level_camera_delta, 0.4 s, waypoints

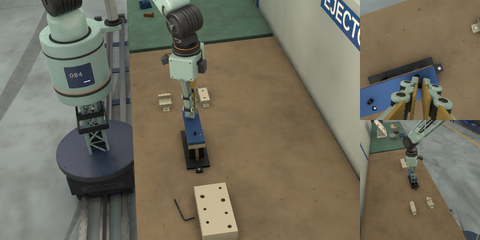R -32 947 1235, 0 100 0, 33 0 94, 8. Base. Camera 1944, -5 62 78, 100 7 0

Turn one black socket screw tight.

R500499500500577500492 B500500500
